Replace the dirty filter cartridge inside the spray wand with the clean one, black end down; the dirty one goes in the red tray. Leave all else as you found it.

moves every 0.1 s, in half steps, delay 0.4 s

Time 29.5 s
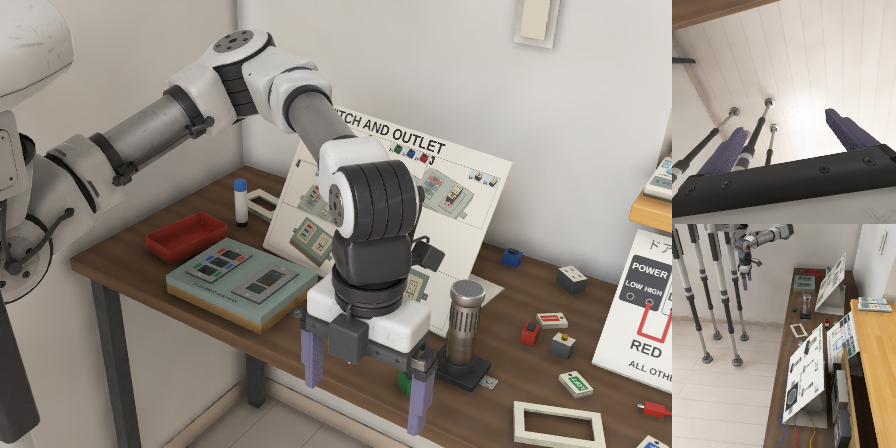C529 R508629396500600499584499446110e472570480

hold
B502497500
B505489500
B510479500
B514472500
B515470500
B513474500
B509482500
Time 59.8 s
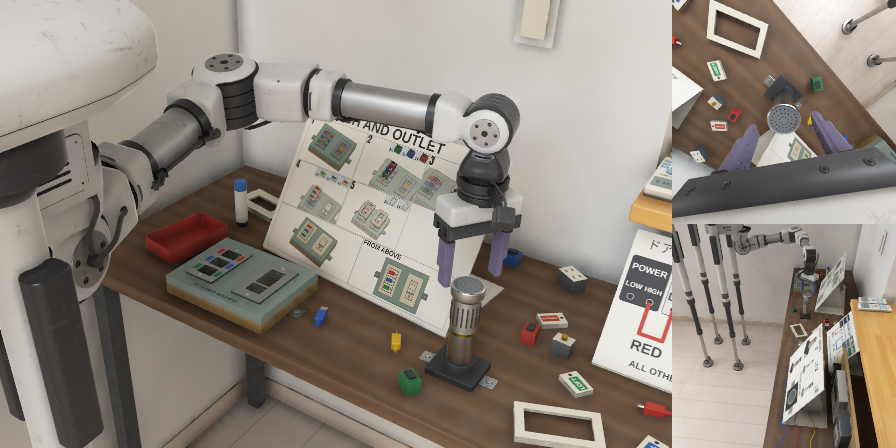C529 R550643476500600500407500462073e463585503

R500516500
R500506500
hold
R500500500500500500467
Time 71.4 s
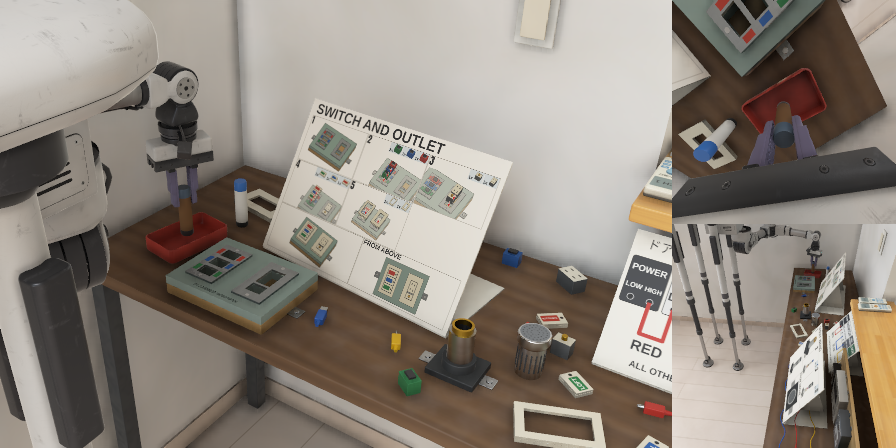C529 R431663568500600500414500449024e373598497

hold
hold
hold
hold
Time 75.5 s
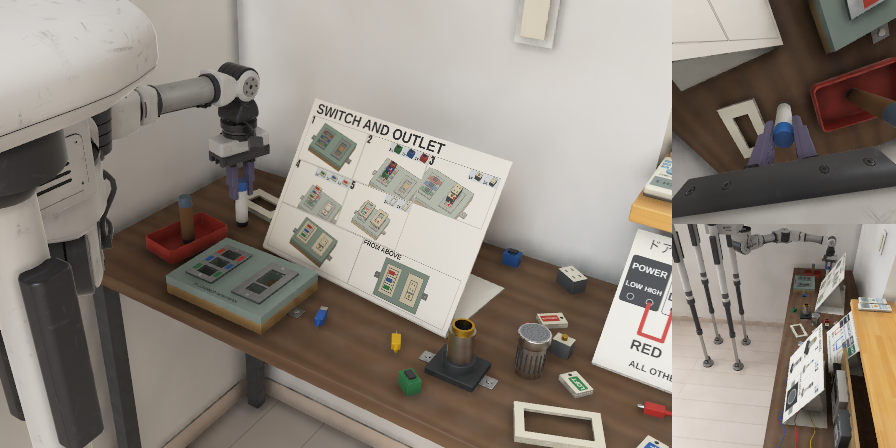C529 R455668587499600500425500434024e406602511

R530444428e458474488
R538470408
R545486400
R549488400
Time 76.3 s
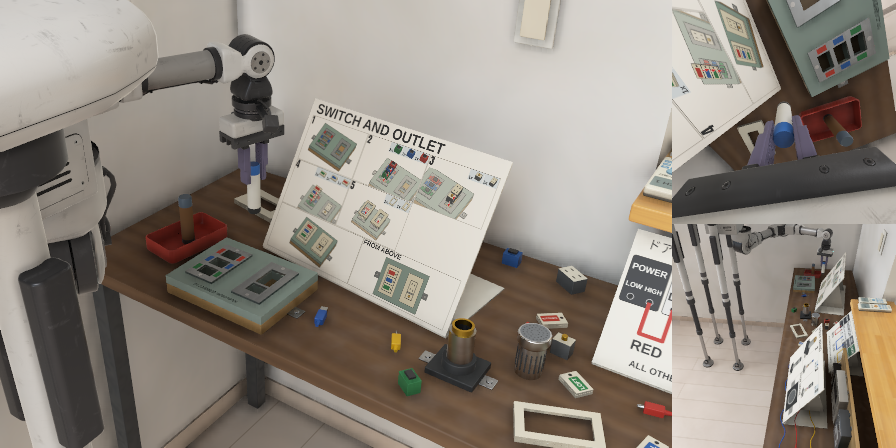C529 R465650566499600501425500434024e396592508

R569492412
R573490414
R574490418
R578488421e558498512
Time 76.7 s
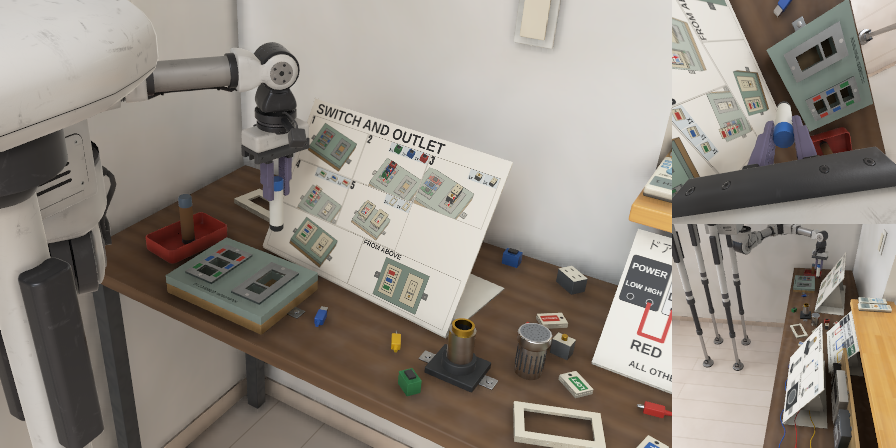C529 R478647546499600501425500434024e395590507

R580490424
R580490424
R580490424
R580488424
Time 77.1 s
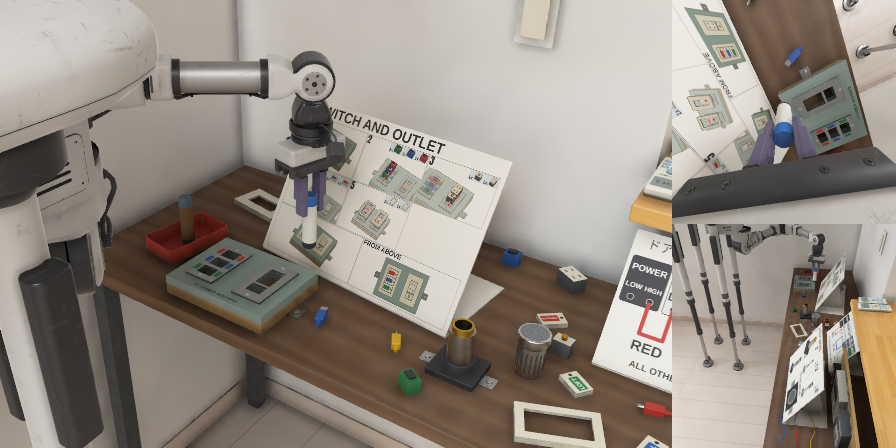C529 R493645528499600500425500434024e403587509

R581490426500498500500
R581490426
R580490424
R580490424
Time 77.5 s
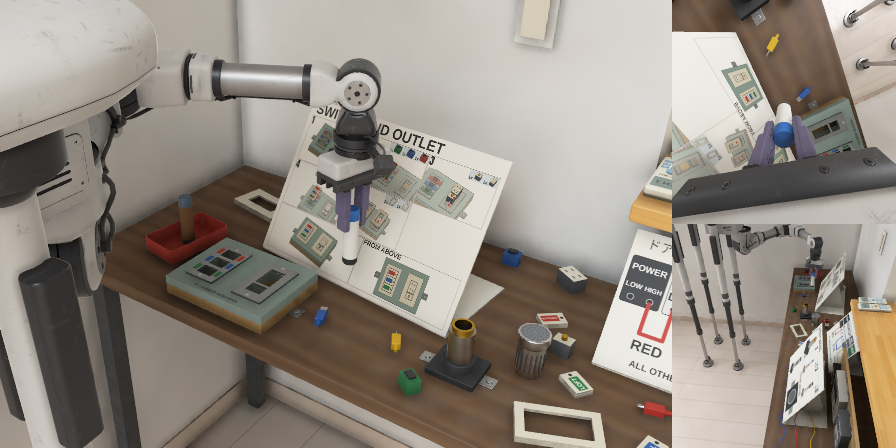C529 R510643512499600500425500434024e418586512

R580490424
R580490424e591502475
R580492424
R574498430
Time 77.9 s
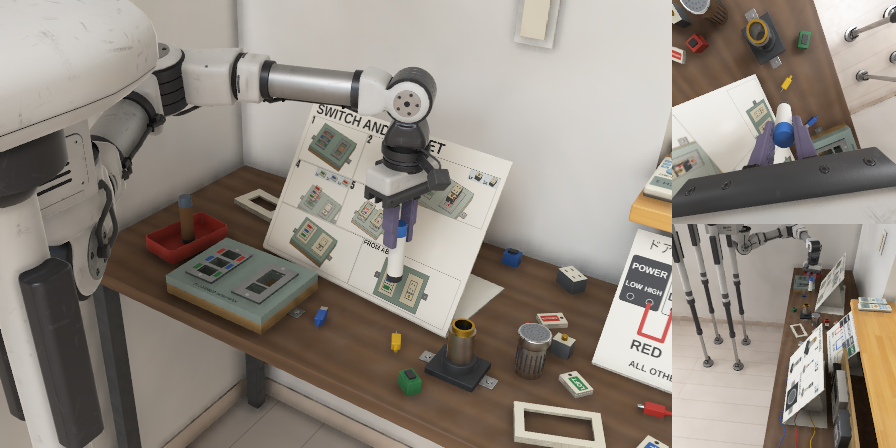C529 R528641497499600500425499434024e436583510

R550516453
R525530478501500497500
R506526495
hold
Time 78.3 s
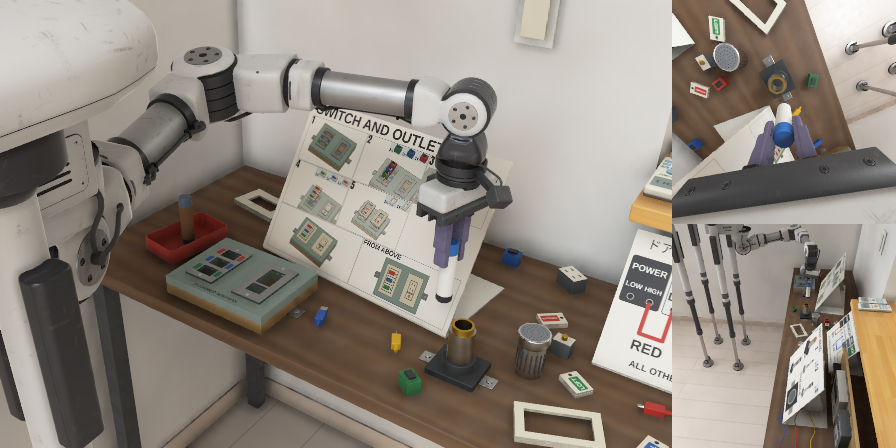C529 R545639481499600500425499434024e455583506

hold
hold
R501506502
R503514501
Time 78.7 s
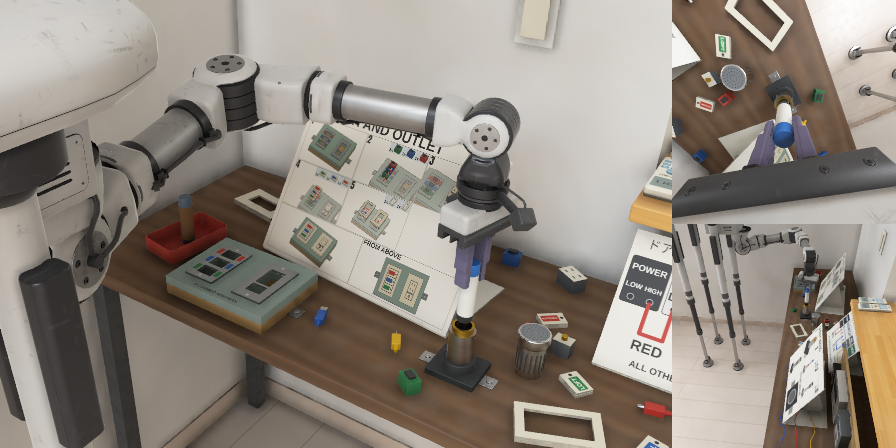C529 R550644476500600500425500434024e463585503

R502518499
R500516500
R498510501
hold
hold
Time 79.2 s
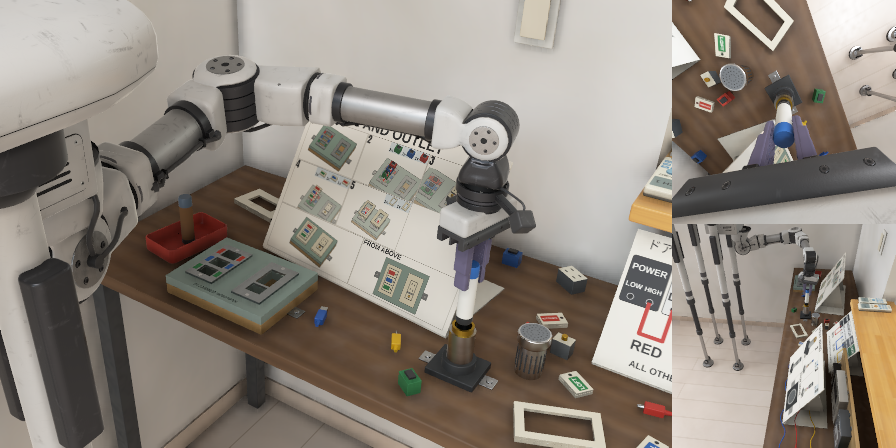C529 R550645476500600500425500434024e463586503

hold
R500520500
R500542500
R500554500
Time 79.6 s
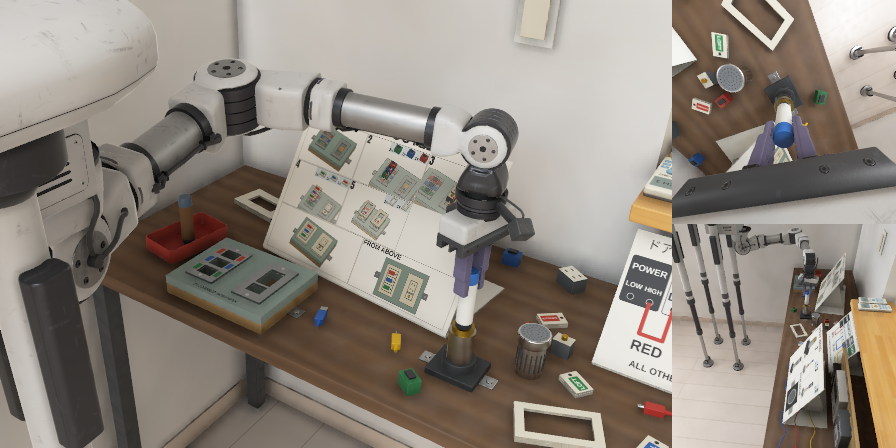C529 R550647476500600500425500434024e463587503

R502548499
R499538498
R500526500500500500521
R500514500
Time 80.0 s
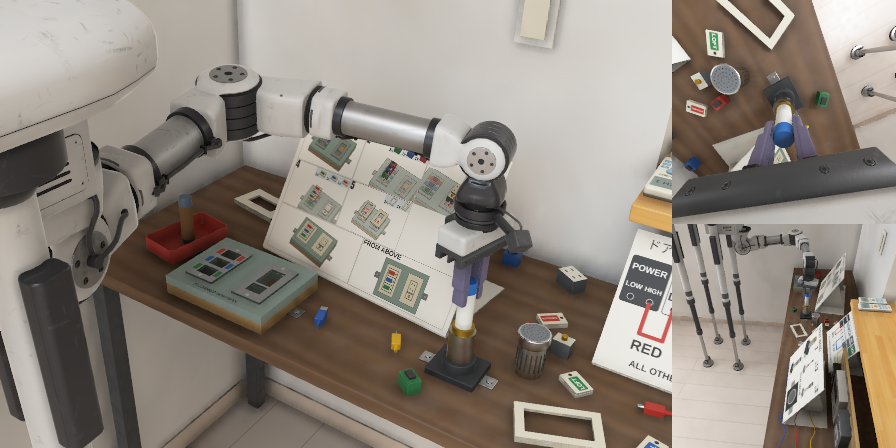C529 R550653476500600500425500434024e463589503

hold
hold
hold
hold
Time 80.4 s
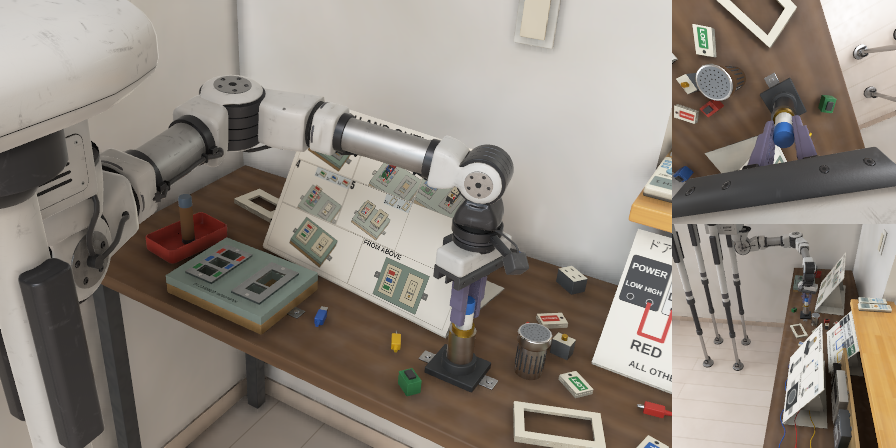C529 R550660476500600500425500434024e464593503

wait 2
R500474500
R505448502500500500509
R528440501500496500500
R556452500500494500522
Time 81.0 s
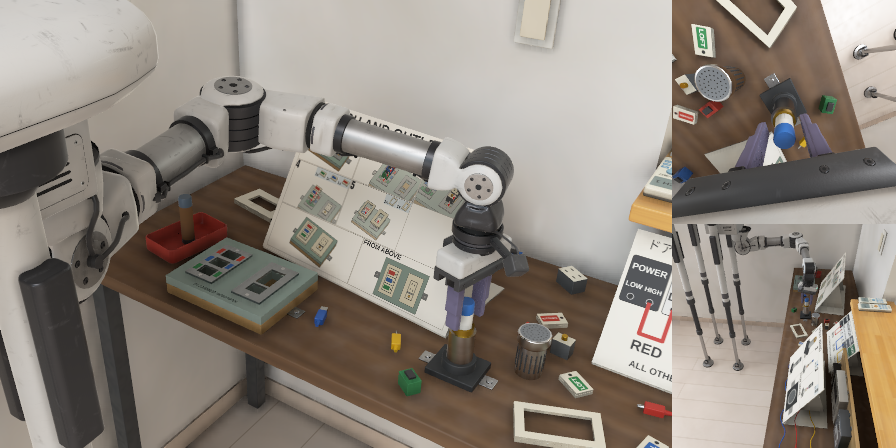C529 R550661476500600500425500434045e464593503

R585482498500492500500
R599510500500490500519
R595536500500490500500
R580550498502492499500
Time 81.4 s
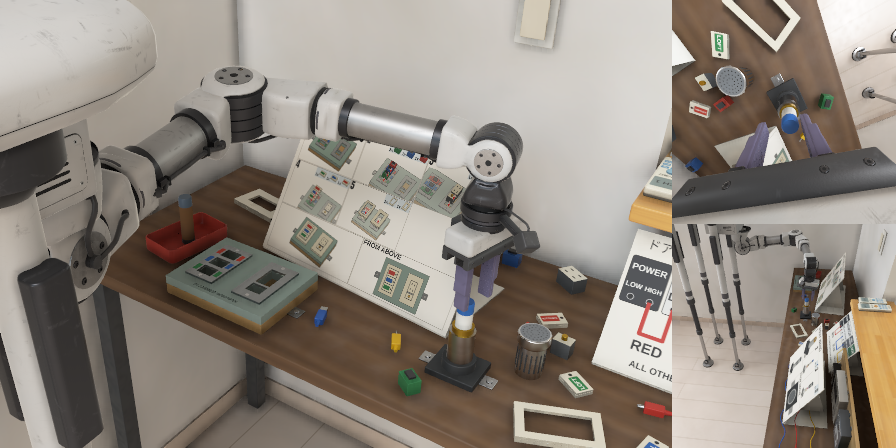C529 R554651477500600500426500432050e465589502

R547554500502494499500
R518550500
R504532503
R500512500
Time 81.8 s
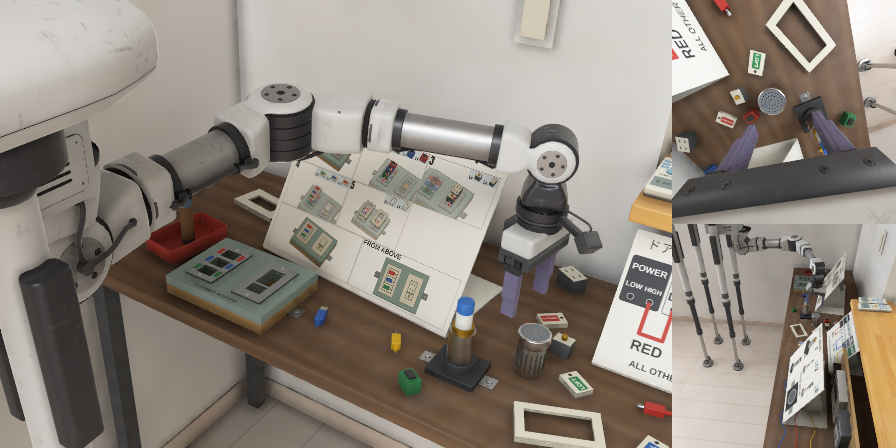C529 R573654477499600499431499428076e481591492

hold
hold
R500518500
R500536500
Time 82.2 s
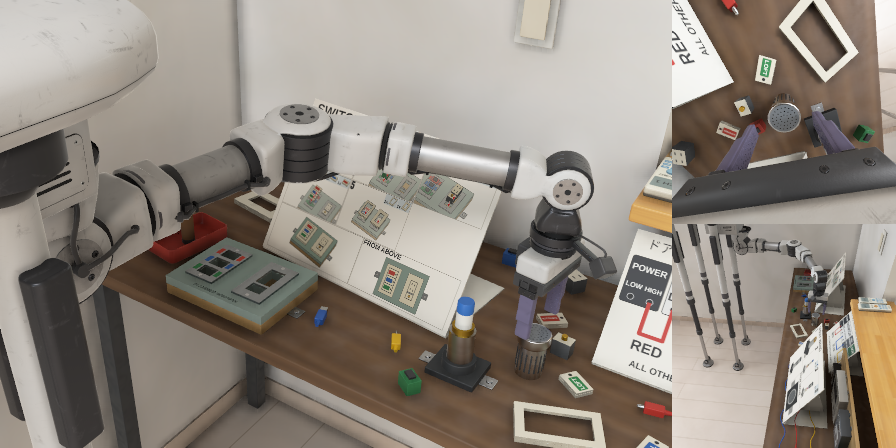C529 R577662477499600500432500426076e487596487

R500550500
R500550500
R499546498
R499534498
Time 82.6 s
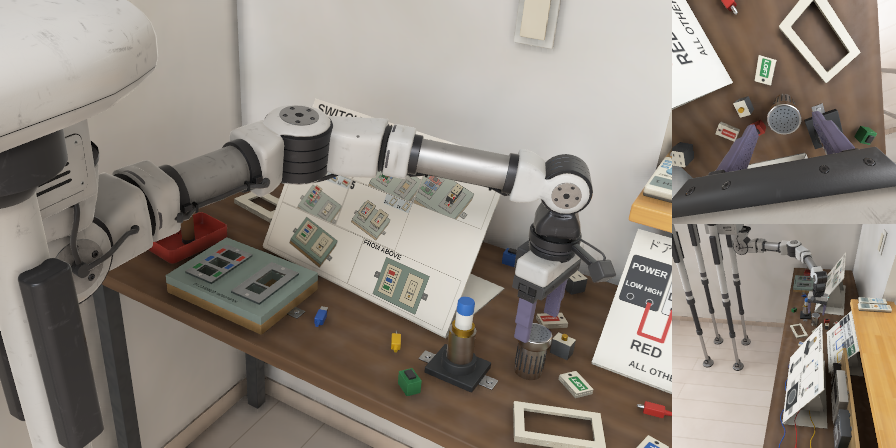C529 R577664477500600500432500426076e487597487

R500518500
hold
hold
R500500500500500500463
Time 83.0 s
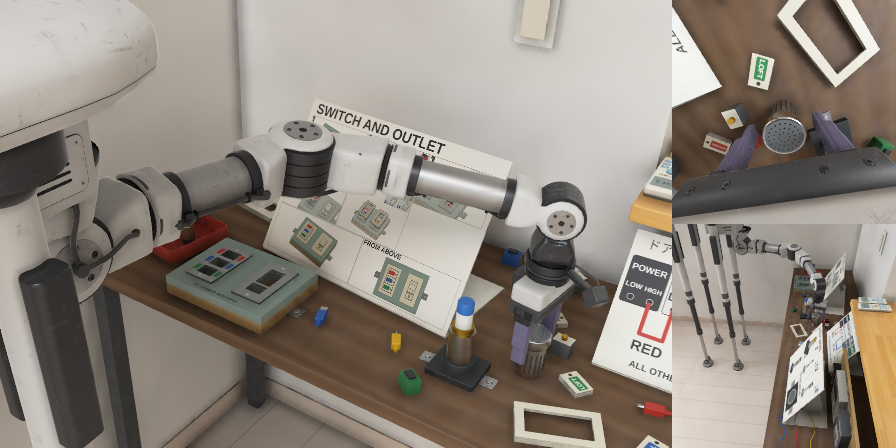C529 R577674477500600500432500426076e488602487

hold
hold
hold
hold
hold
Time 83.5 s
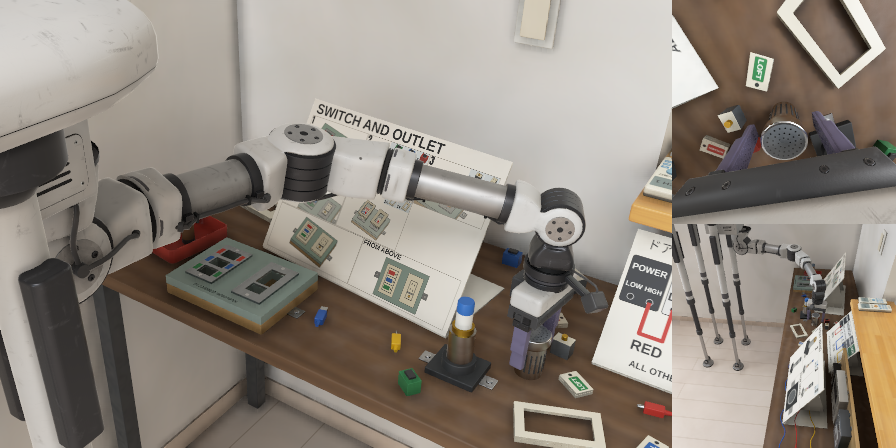C529 R577676477500600500432500426076e488603486

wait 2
R502472499
R502440499
R500410500
R498396501
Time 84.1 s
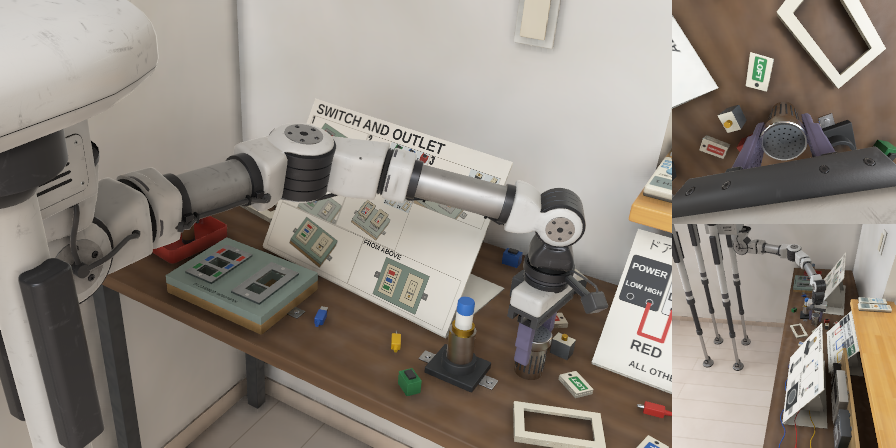C529 R577676477500600500432500426049e488603486

R498388501
R489392501500502500500
R457416500500506500500e461460529
R421442501500510500500
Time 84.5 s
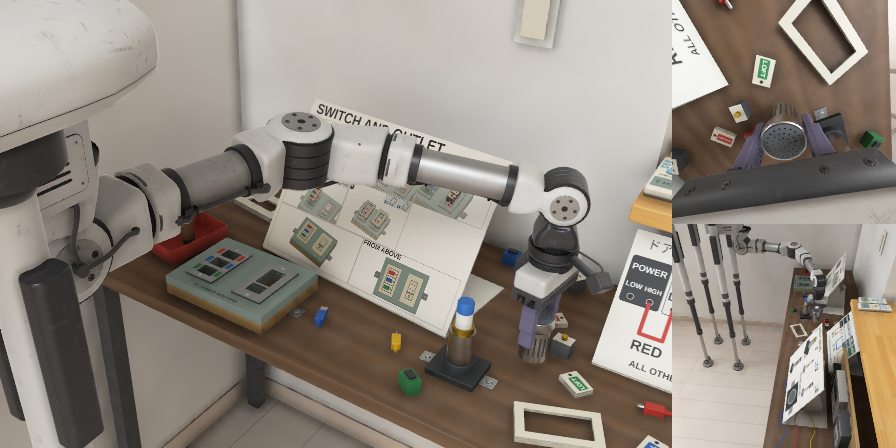C529 R577665476500600500432500426049e487598487

R397462502498512501500
R394476501498512501500
R414506500499510503500
R444538500499508503500
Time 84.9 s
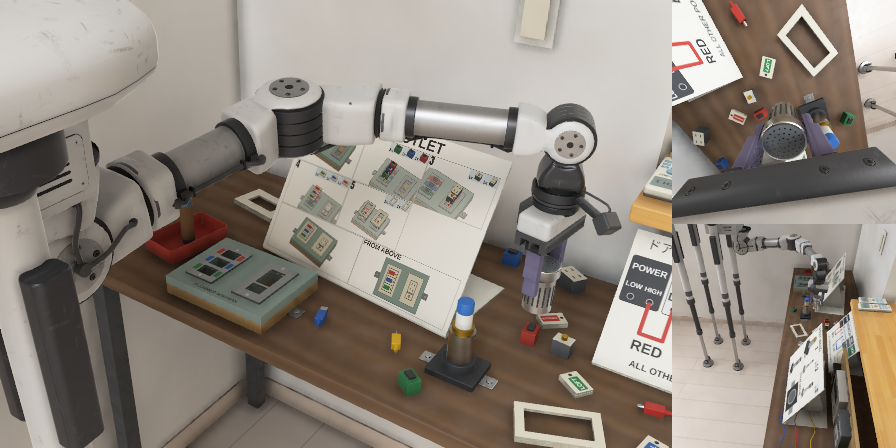C529 R573643476500600501431501428049e483587489

R472558499
R490560498
R497550499
R500540500
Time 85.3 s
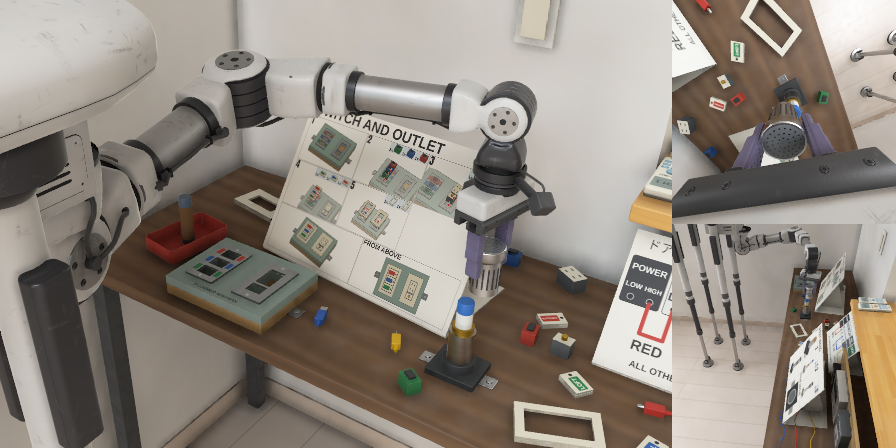C529 R553639476501600501425501434049e466583501

R500530500
R500522500
hold
R500504500
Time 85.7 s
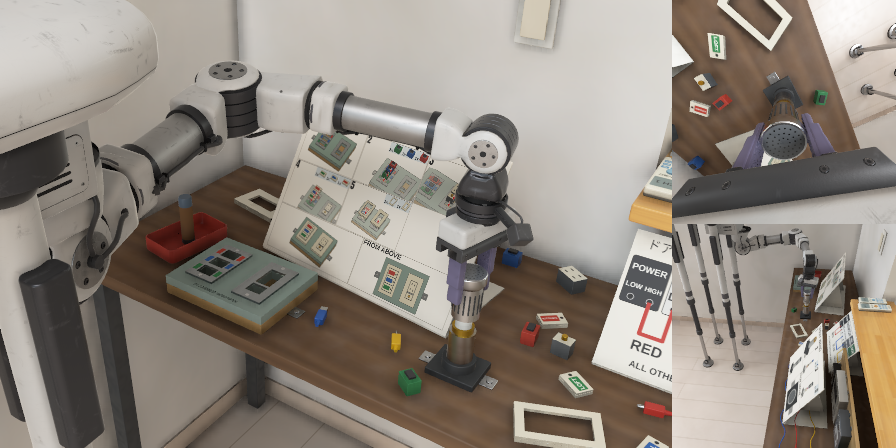C529 R550650476500600500424500435049e463588503

hold
hold
R500504500500544500500
R500504500500588500500
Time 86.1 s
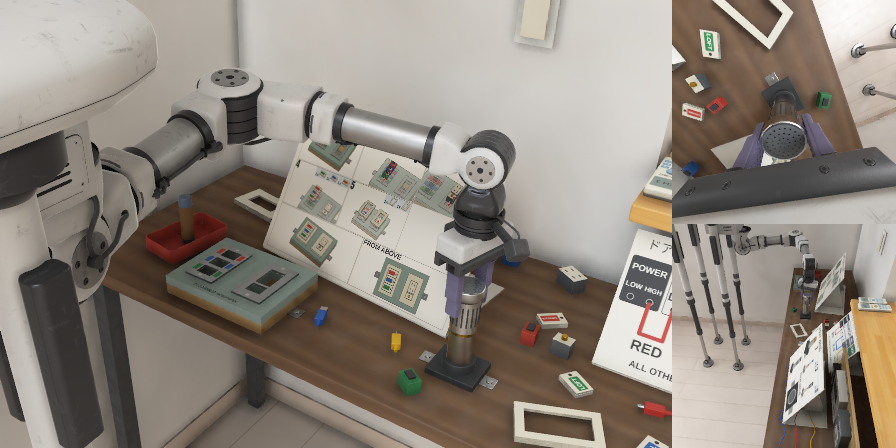C529 R550655476500600500424500435049e463590503

R500504500498608501500
R500504500498610501500
R500504500498610501500e501518502
R500504500498610501500
R500504500498610501500
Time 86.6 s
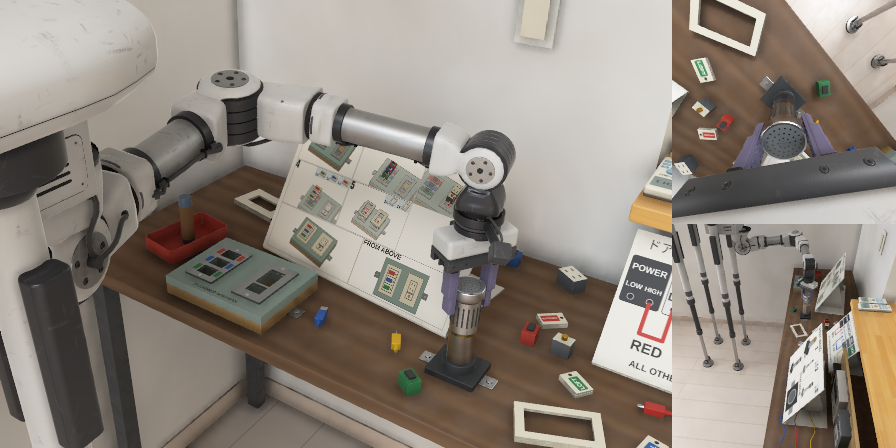C529 R550655476500600501405500470049e463591503

R500504500498610501500
R500504500498610501500
R500504500500610500500
R500504500500610500500
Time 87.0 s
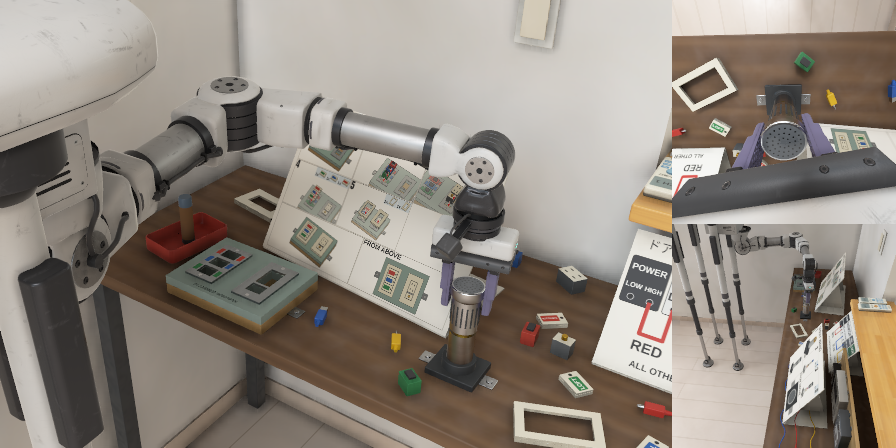C529 R550655476500600500411500546049e463593504

R500504500498610501500
R500504500498610501500
R500504500498610501500
R500504500498610501500
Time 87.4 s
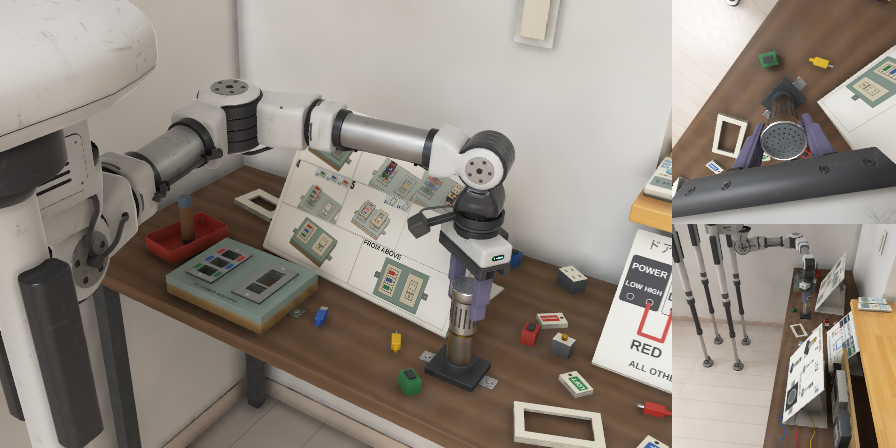C529 R550655476500600500470500595049e463594504

R500504500498610501500
R500504500498610501500
R500504500499610503500e500512500
R500504500499610503500
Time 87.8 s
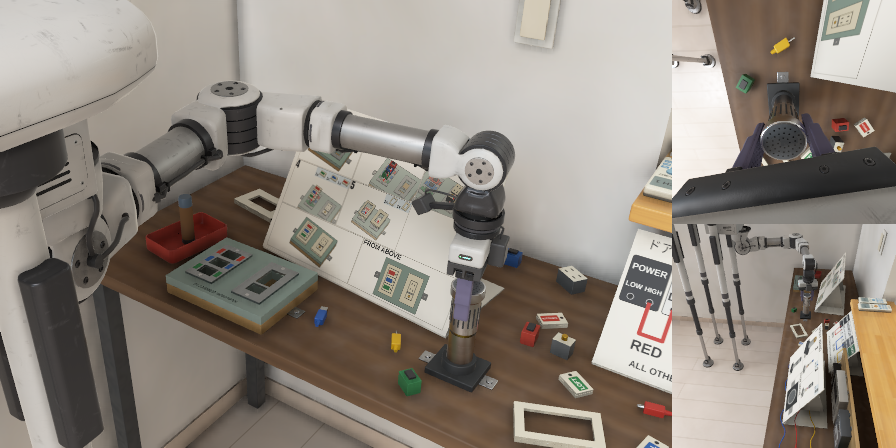C529 R550655476500600501547499588049e463595504

R500504500499612503500
R500504500499612503500
R500504500499610503500
R500504500499610503500
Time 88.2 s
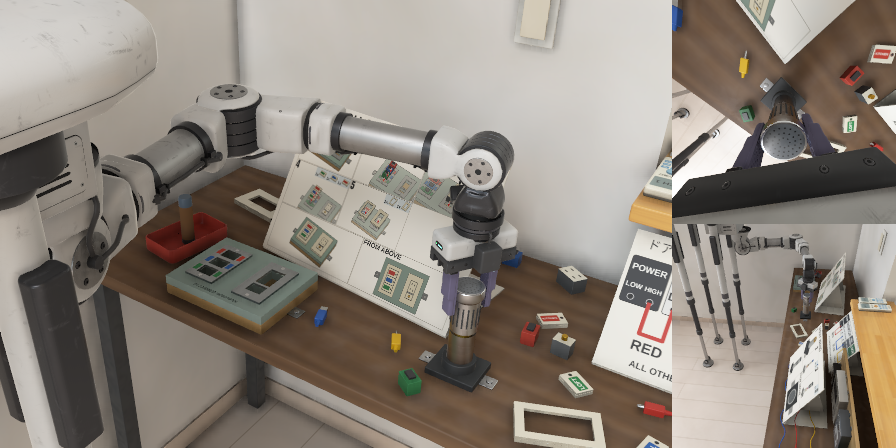C529 R550655476501600501596499529049e463596504

R500504500500610504500
R500504500500610504500
R501504502501610502500
R501504502501610502500
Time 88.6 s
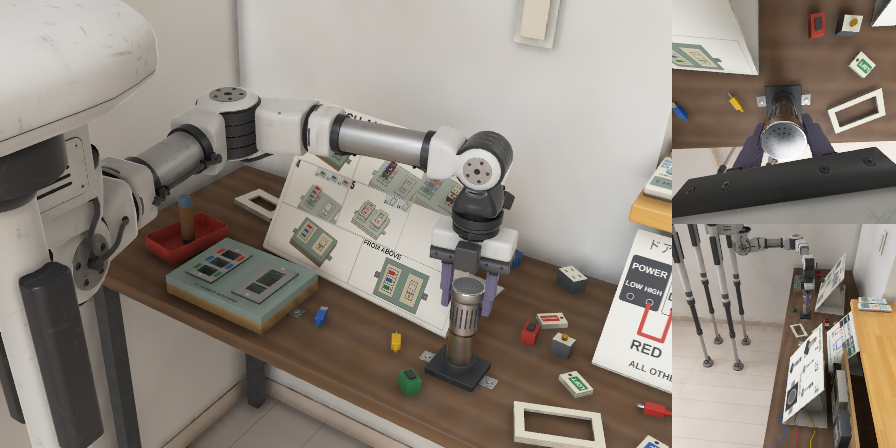C529 R550655476501600500588499452049e463597504

R501504502501604502510
R501504502503566501509
R501504502502526499500
R500502500
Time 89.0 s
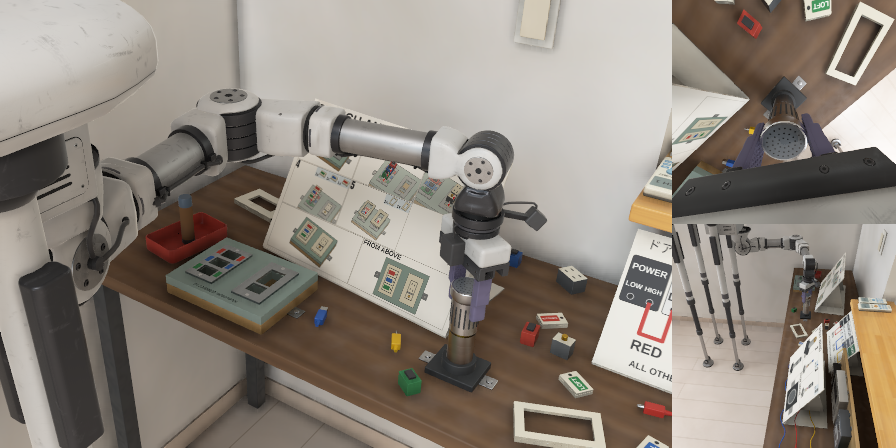C529 R550655476500600499528499404049e463597504

hold
hold
hold
hold
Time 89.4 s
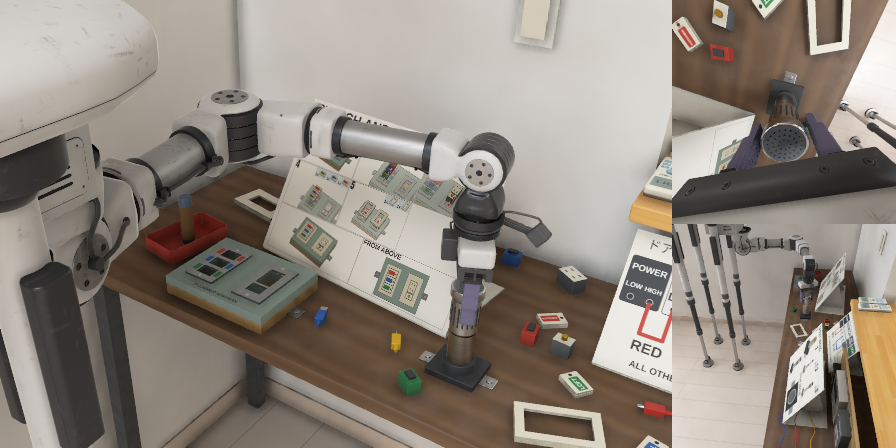C529 R550656477500600500488500401059e463598504

hold
R500500500500454500500
R500500500500408500500e500500500
R500500500500386500500
R500500500500386500500
R500498500500386500500e500498500
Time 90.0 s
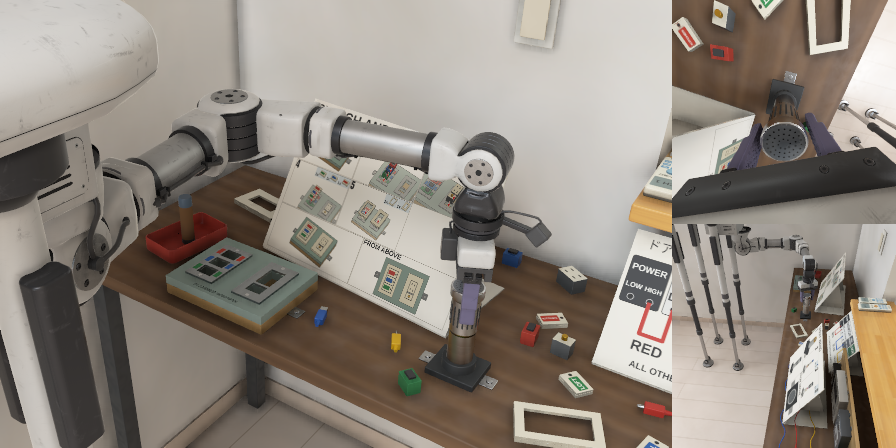C529 R550656476500600500488500401058e463598504

R500500500500386500500
R500500500500384500500
R500500500501384502500
R500500500501386502500e500498500
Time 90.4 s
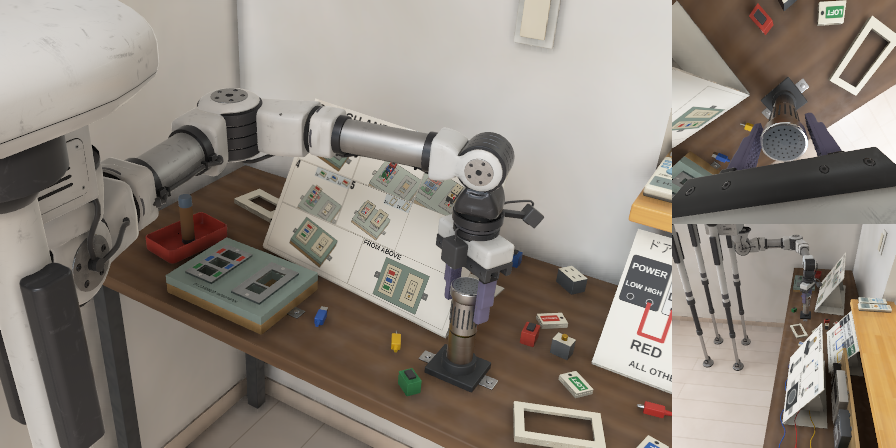C529 R550656476500600500558500419058e463597504

R500500500502386499500
R500500500502386499500
R500500500502386499500
R500498500500386500500e498504501
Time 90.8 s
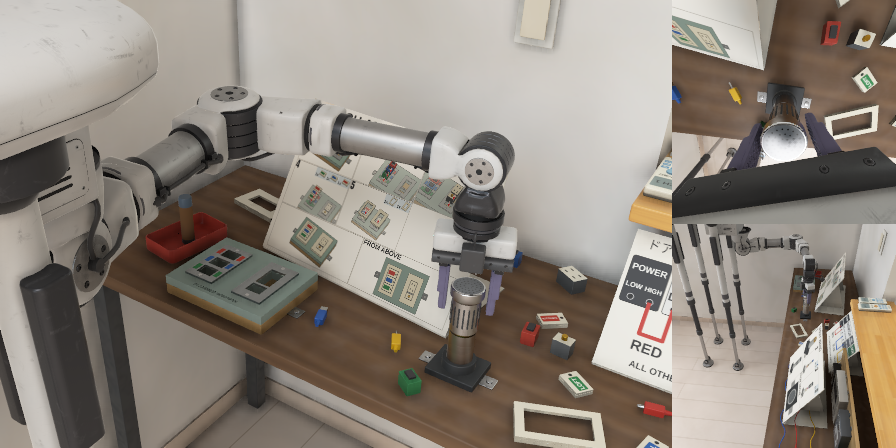C529 R550655476500600500599500489058e463596504

R500498500500384500500
R500500500500384500500
R500500500502386499500
R500500500502386499500
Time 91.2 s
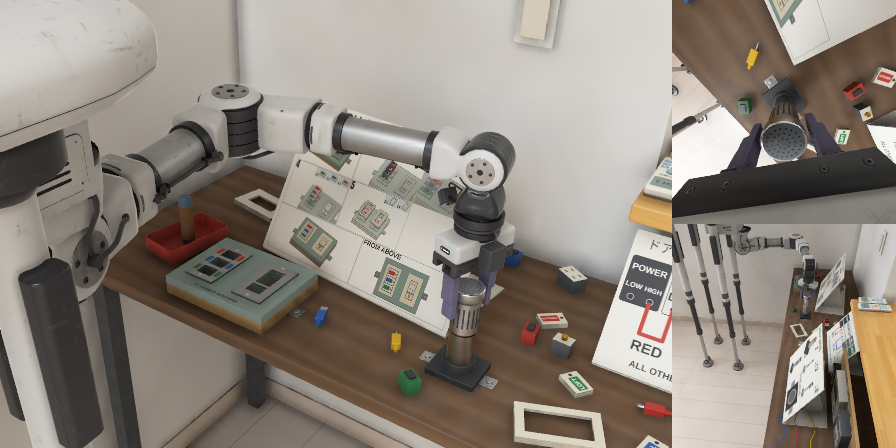C529 R550655476500600500576500565058e463595504

R500500500502386499500
R500500500500386500500
R500500500500384500500
R500498500502384499500
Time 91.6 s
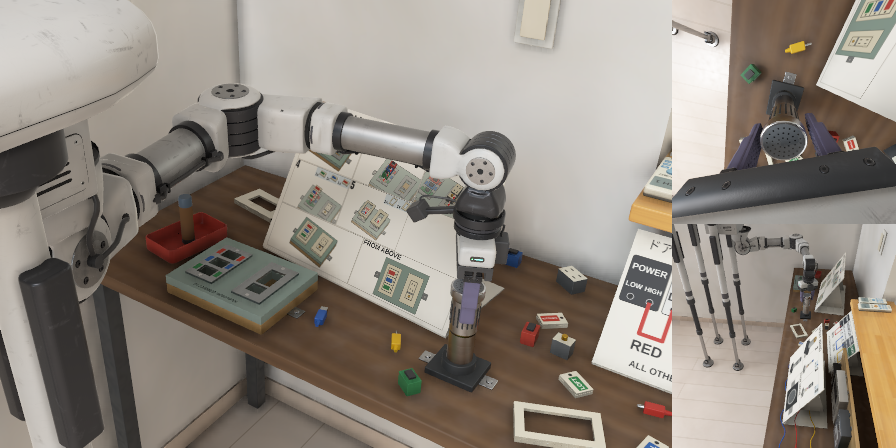C529 R550655476500600500502500600058e463595504

R500498500502394499500
R500500500500432500500
hold
R500500500500496500500
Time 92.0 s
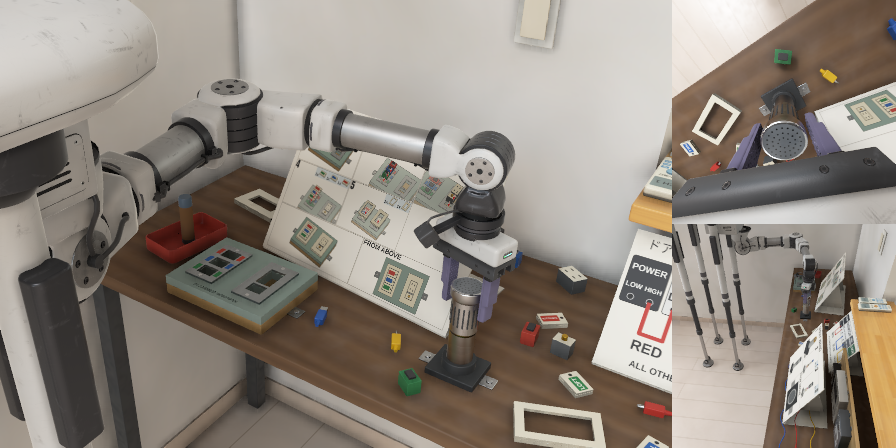C529 R550655476500600500427500569058e463594504

R500500500500500500481
hold
hold
hold
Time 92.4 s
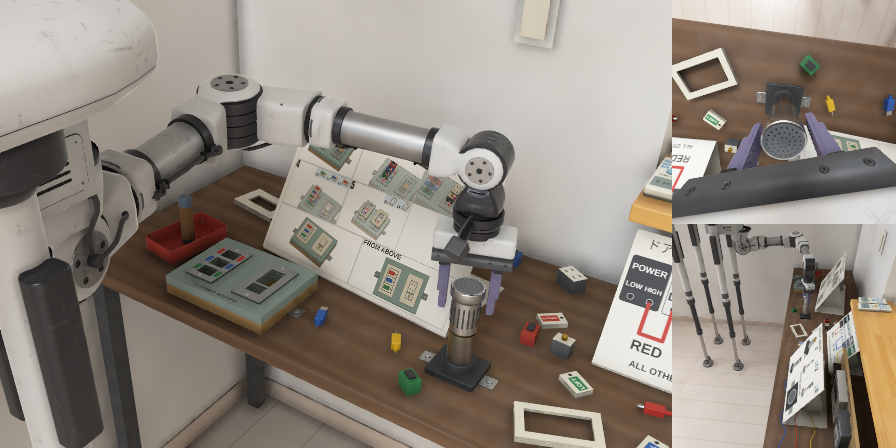C529 R550655476500600500403500524058e463592504

hold
hold
R500500500500508500500
R500500500500546500500
R500500500500588500500
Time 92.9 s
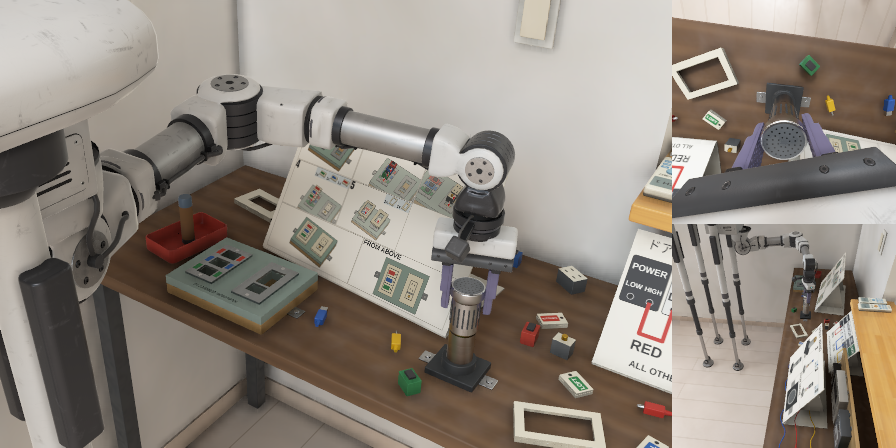C529 R550655476500600500403500524049e463592504

R500500500500610500500e503516501
R500500500498614501500
R500500500498614501500
R500500500498614501500
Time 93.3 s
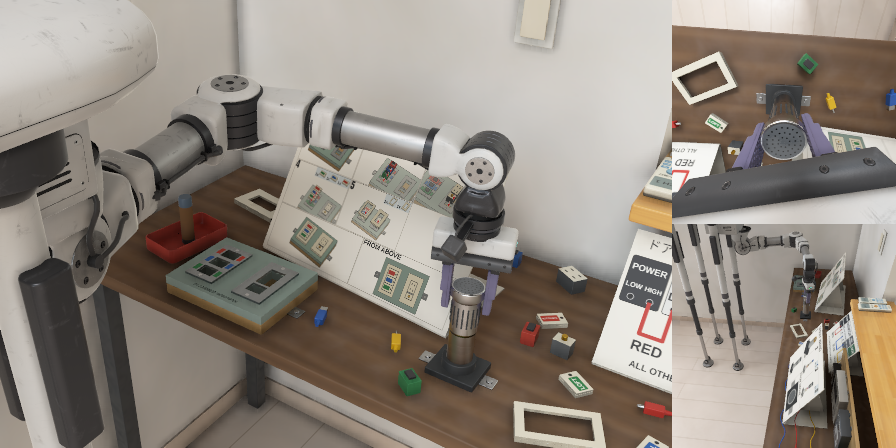C529 R550655476500600500407500537049e463592504

R500500500498616501500
R500500500498616501500
R500500500498614501500
R500500500498614501500
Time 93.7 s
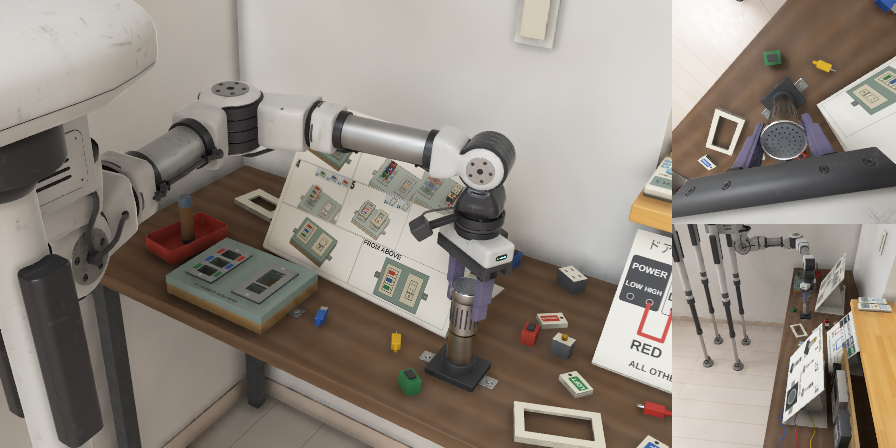C529 R550655476500600500463500593049e463595504

R498500501498614501500
R498500501498614501500
R500500500499616503500e500514500
R500500500499616503500
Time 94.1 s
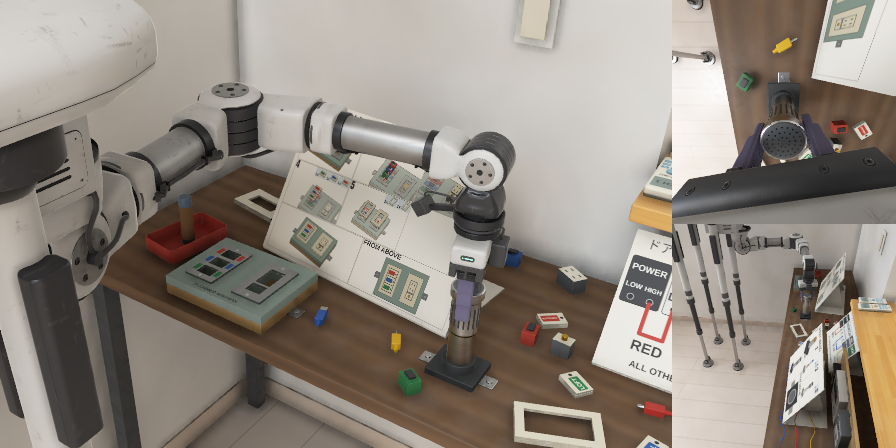C529 R550655476500600501544499590049e463595504

R500500500499614503500
R498500501499614503500
R499500503499614503500
R501500502500616504500
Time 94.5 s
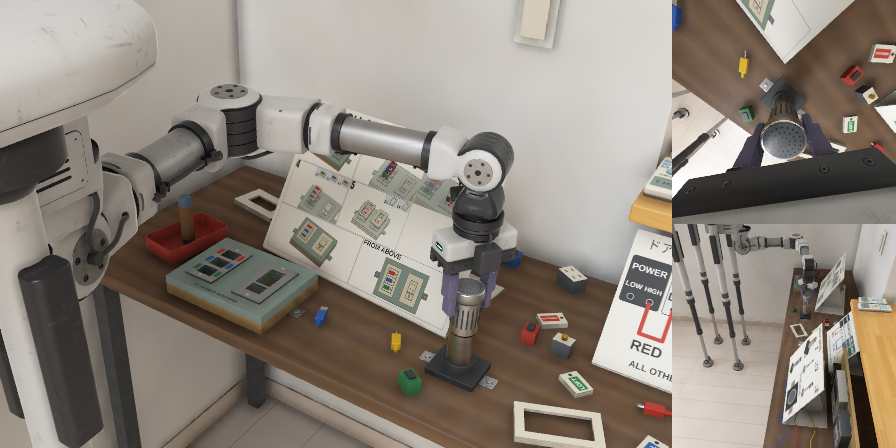C529 R550655476501600501596499528049e463596504

R501500502501616502500
R501500502501614502500
R501500502501614502500
R501500502501608502510
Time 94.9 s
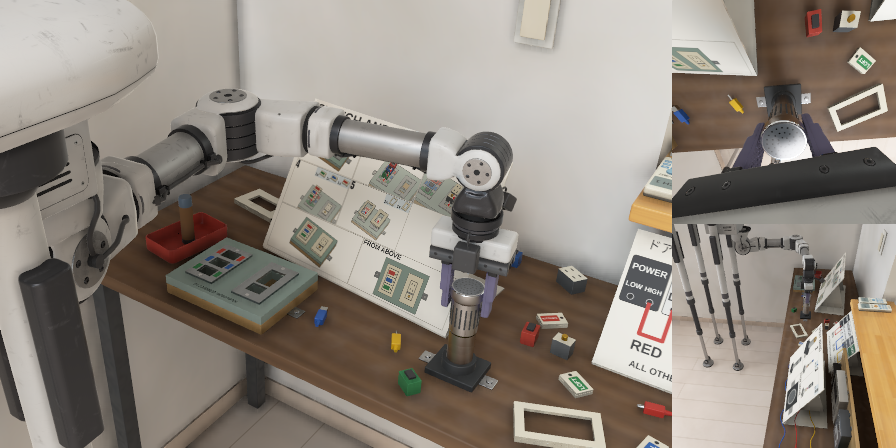C529 R550655476501600500585499448049e462598504

R501500502502568499509
R501500502502526499500
hold
hold
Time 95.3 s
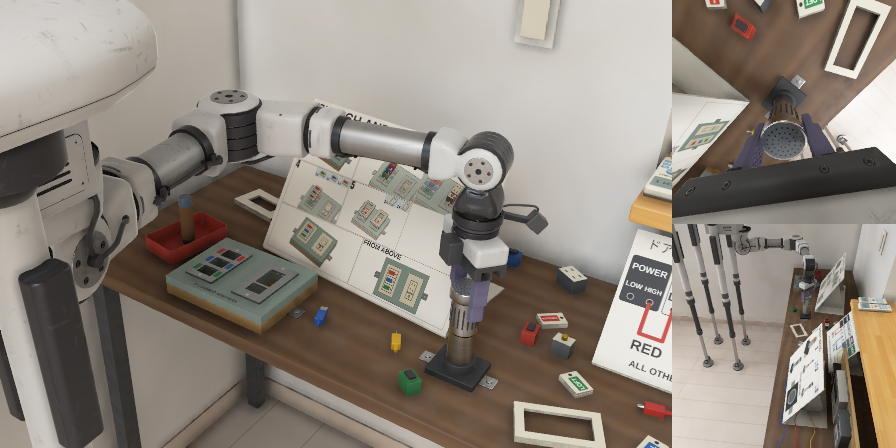C529 R549656476500600499519499402049e463598504

hold
hold
hold
hold
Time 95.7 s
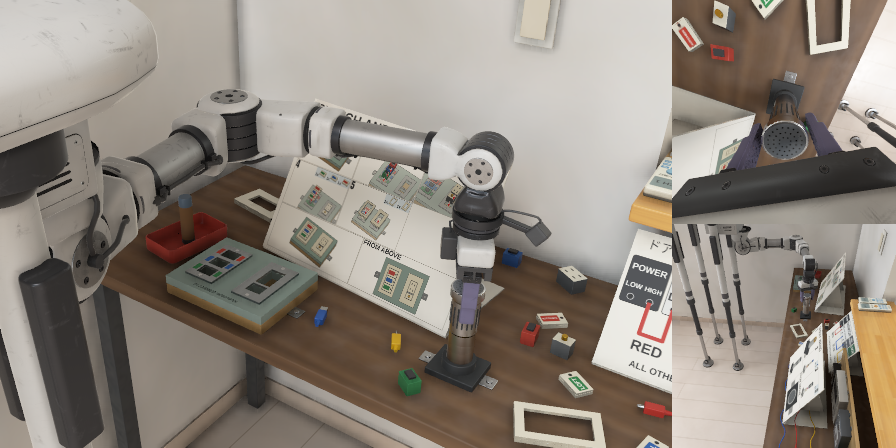C529 R550656477500600500488500401059e463598504

R500500500500454500500
R500500500500408500500
R500500500500386500500e500502500
R500500500500386500500
R500500500500386500500
R500498500500386500500
